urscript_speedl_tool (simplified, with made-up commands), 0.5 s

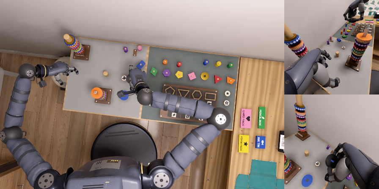R -56 1240 164, -26 96 -2, -6 0 100, 26, tips 16 19 107, 17 75 107, 6 45 62, -10 43 56, -22 42 51. L -367 1289 175, 33 87 -36, -74 0 -67, 46, tips 15 -5 122, 15 -89 123, 7 -43 74, -10 -40 66, -21 -39 60. Base. Camera 1458, 0 100 7, 100 0 0

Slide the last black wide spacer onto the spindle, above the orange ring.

right: speedl(in_tool([0.221, -0.072, -0.031, -0.03, -0.01, 0.12]), a=5)
right: rq_move(226)
right: set_thumb([0.000, 0.000, 0.000])
right: set_index([0.000, 0.000, 0.000])
right: set_middle([0.000, 0.000, 0.000])
right: set_ring([0.000, 0.000, 0.000])
right: set_little([0.000, 0.000, 0.000])
left: speedl(in_tool([0.000, 0.000, 0.000, 0.00, 0.00, 0.00]), a=5)
left: rq_move(133)
left: set_thumb([0.000, 0.000, 0.000])
left: set_index([0.000, 0.000, 0.000])
left: set_middle([0.000, 0.000, 0.000])
left: set_ring([0.000, 0.000, 0.000])
left: set_little([0.000, 0.000, 0.000])
set_base([0.000, 0.000, 0.000])
